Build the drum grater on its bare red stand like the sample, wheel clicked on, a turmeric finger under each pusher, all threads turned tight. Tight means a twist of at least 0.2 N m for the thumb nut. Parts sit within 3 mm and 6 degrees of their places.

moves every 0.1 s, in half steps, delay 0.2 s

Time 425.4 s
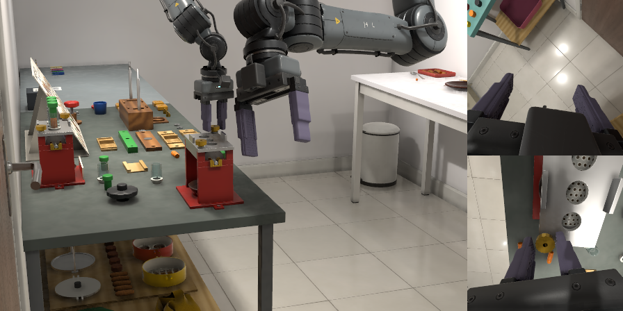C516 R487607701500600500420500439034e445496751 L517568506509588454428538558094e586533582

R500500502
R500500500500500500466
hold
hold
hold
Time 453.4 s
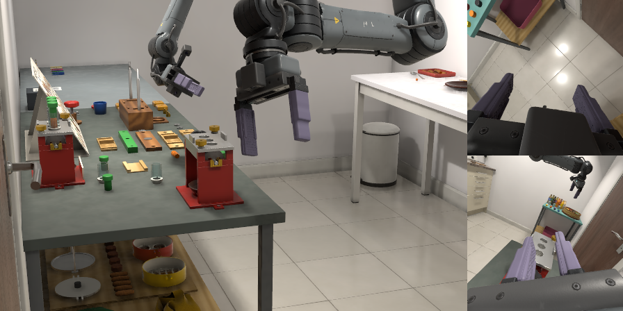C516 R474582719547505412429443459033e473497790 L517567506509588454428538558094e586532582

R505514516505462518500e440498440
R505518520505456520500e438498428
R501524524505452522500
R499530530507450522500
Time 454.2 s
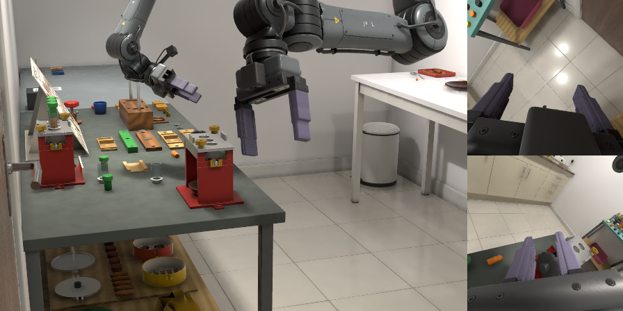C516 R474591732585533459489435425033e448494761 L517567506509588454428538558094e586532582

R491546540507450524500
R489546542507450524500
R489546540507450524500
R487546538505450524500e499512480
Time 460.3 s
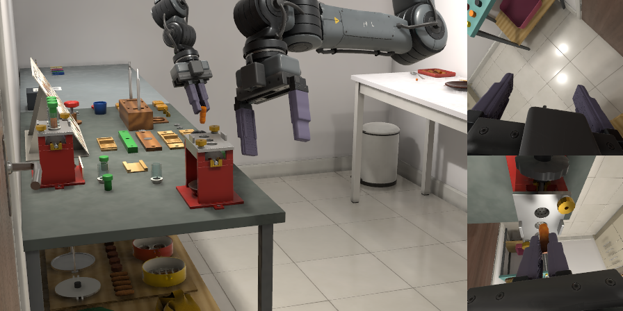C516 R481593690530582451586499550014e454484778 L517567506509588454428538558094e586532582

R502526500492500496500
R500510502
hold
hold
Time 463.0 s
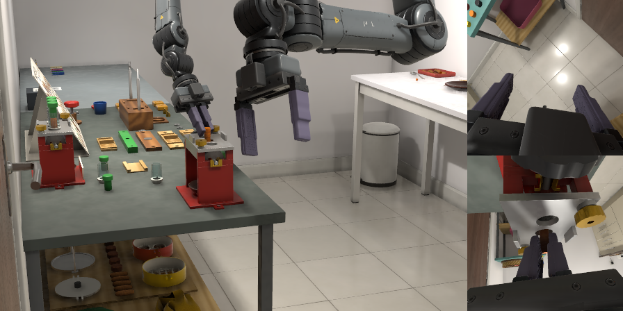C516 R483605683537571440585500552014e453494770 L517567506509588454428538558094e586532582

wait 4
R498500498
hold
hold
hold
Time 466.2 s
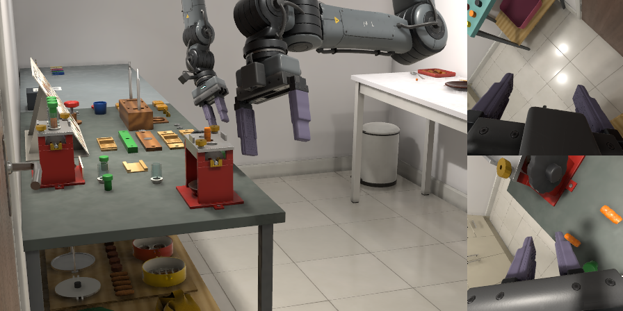C516 R491612736527574438420553528032e465484790 L517567506509588454428538558094e586532582

R504558516483460535500e515556484
R502564508483460535500
R500566500481460537500
R498564498483464535500
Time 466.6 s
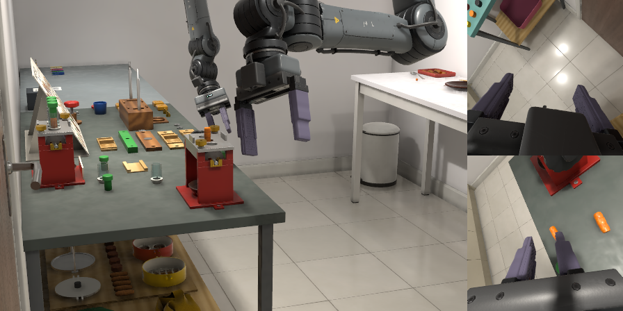C516 R492622743526573436405531495032e467493787 L517567506509588454428538558094e586532582

R500550498487472526500
R500534500491480518500
R500516500496490510500
R500504500
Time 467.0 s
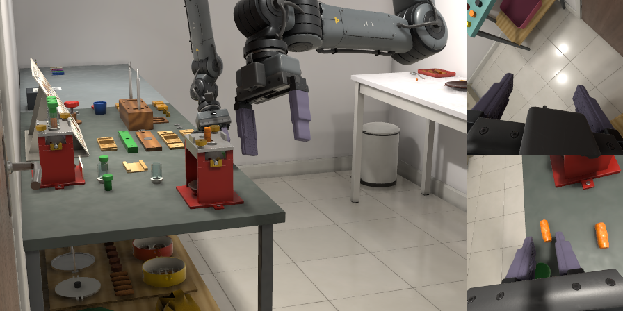C516 R492635743526571434406505467032e471508780 L517567506509588454428538558094e586532582

hold
hold
R500500500500500500500
hold
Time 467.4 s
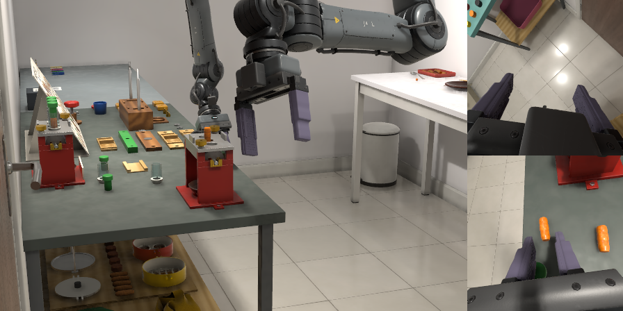C516 R492637743526571434407500463032e472510779 L517567506509588454428538558094e586532582

R502502498
R506514488
R511528476
R513532470
R511530476
R506518488
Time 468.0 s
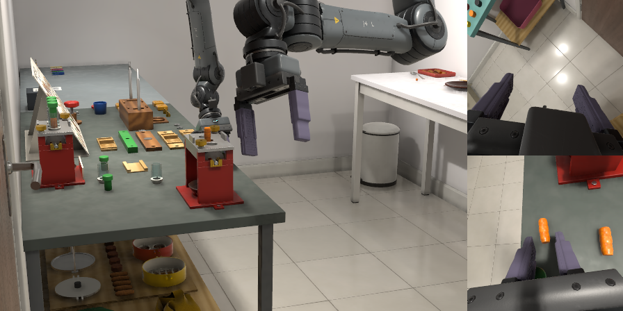C516 R493640740526570434407500463032e473513777 L517567506509588454428538558094e586532582

hold
R500500500
R500500500500500500479
hold
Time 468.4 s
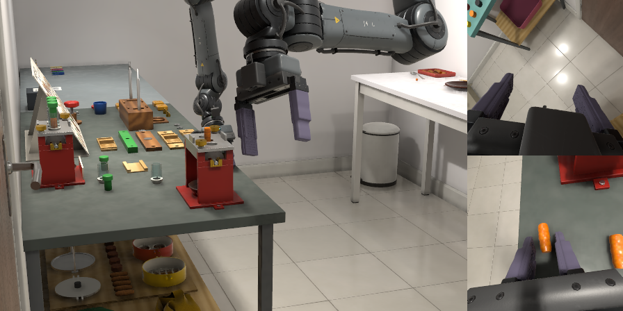C516 R494644737526570434407500463032e475517774 L517567506509588454428538558094e586532582

hold
hold
hold
hold
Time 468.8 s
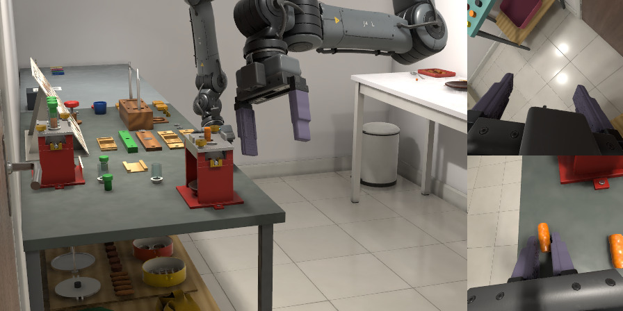C516 R494644737526570434407500463015e475517774 L517567506509588454428538558094e586532582

hold
hold
R500476502510504500500
R498450502518510497500
R492426506526514495500
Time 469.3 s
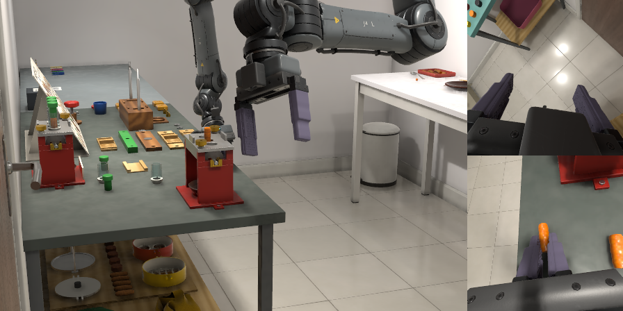C516 R495644737526571435407500463014e475517774 L517567506509588454428538558094e586532582

R498410506532518493500
R500394506538520491500
R504382506540522491500
R502384494542524491500
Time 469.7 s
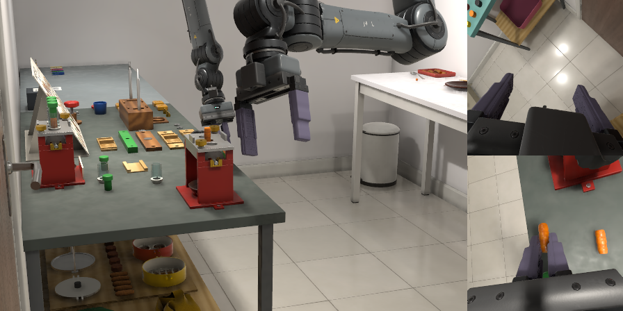C516 R494626738521583449403510476014e465497783 L517567506509588454428538558094e586532582

R499392480544524489500
R496418446544524489500
R491452412544524491500
R487472390544524491500
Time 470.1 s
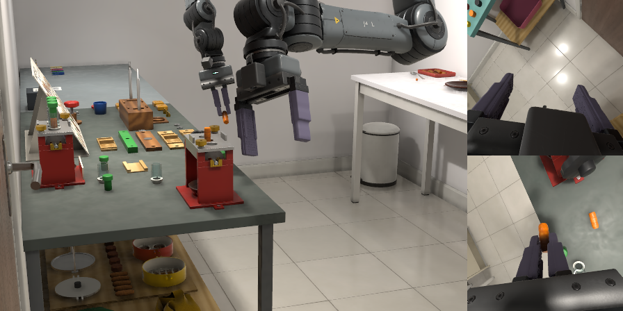C516 R494602736521594474402521499014e466474794 L517567506509588454428538558094e586532582

R484476382544524491500e401574347
R482476382546524493500
R482476382546524493500
R488476380546524491500
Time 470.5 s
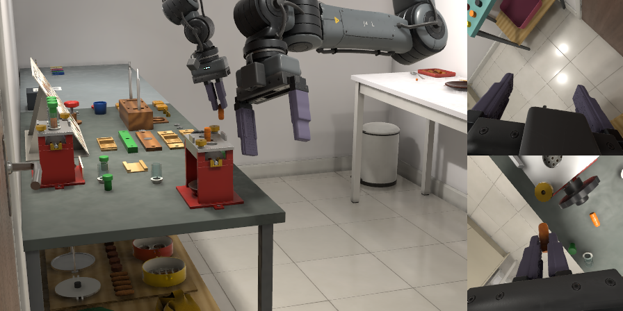C516 R491595714525597501406524524014e452484775 L517567506509588454428538558094e586532582

R492474380546524491500e468504295
R492474384546524491500e483470290
R489476390544524493500e506454300
R493504414544524493500e533470327
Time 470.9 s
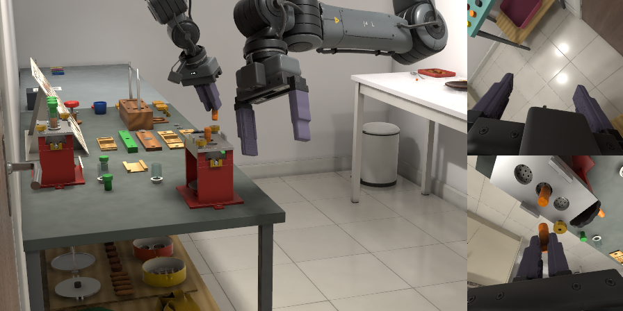C516 R487589685535588531415516550014e439489721 L517567506509588454428538558094e586532582

R498542444542524493500e557508354
R503558472532518493500e565532392
R504554490522512495500e558538432
R500534498512508498500
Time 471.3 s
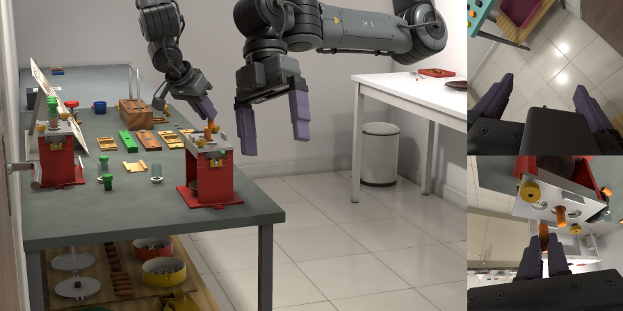C516 R486593672545575548425504566014e446487694 L517567506509588454428538558094e586532582

R500514500
hold
hold
hold
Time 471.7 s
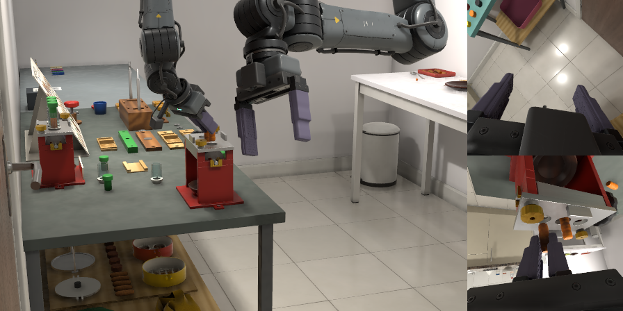C516 R486599672549570551428500569014e454493684 L517567506509588454428538558094e586532582

hold
R498504502
R498508502498500502500
R500512502
R500512500
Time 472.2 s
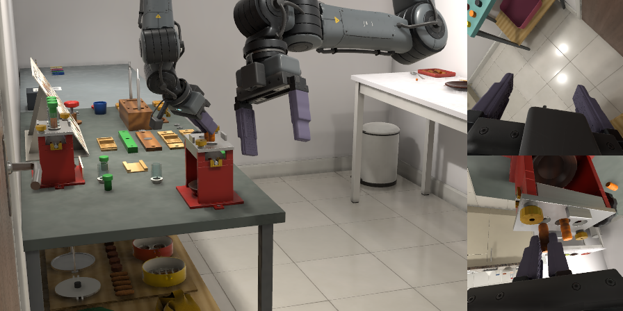C516 R486600672549571551428500569014e454493684 L517567506509588454428538558094e586532582

R500512500
R500510500
R500510500
R500512498
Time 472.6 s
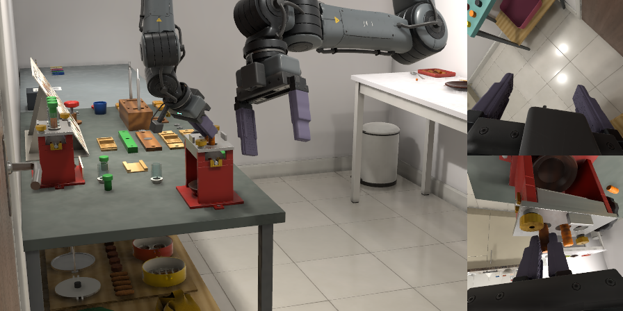C516 R486602672548571551428500569014e455494684 L517567506509588454428538558094e586532582

hold
R500502500
hold
hold
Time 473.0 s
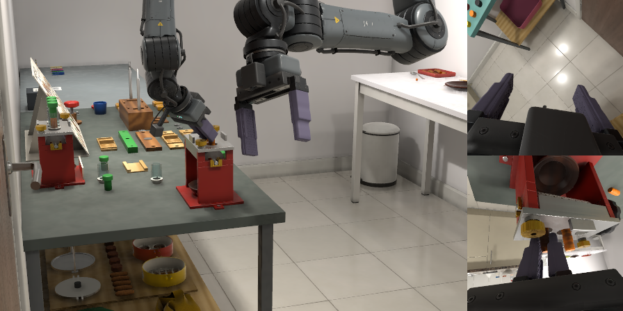C516 R486604672548571551428500569014e457496683 L517567506509588454428538558094e586532582

R500500500500500500513
hold
hold
hold
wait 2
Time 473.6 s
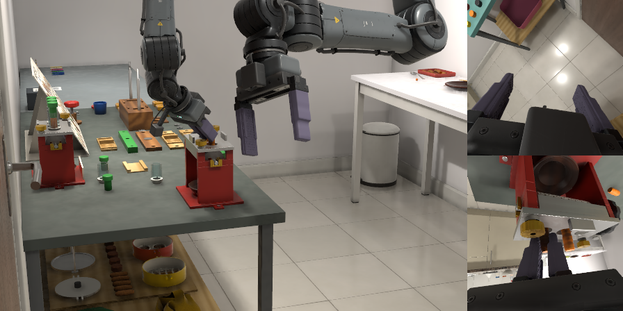C516 R486604672548571551428500569021e457496683 L517567506509588454428538558094e586532582

hold
hold
R498480500492496502500
R496460502484492504505
R490444514474488509500
